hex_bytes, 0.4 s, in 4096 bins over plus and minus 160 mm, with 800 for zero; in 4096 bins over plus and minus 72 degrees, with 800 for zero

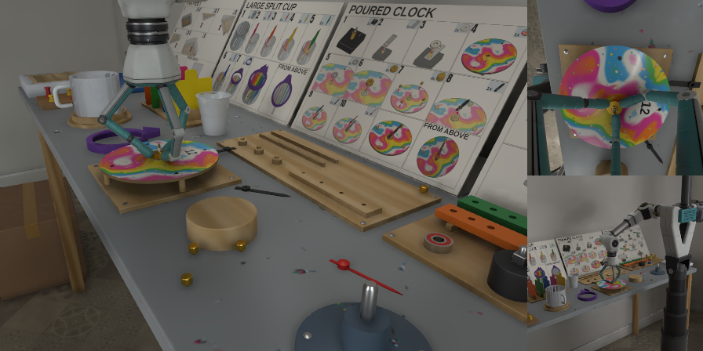R -169 270 661, 0 100 1, 100 0 9, 19, tips 0 -16 167, 14 7 167, -12 9 166. Camera 284, 0 39 92, 100 0 0

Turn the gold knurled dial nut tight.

7FF800800800800800DB180076C8278B283084778087E847
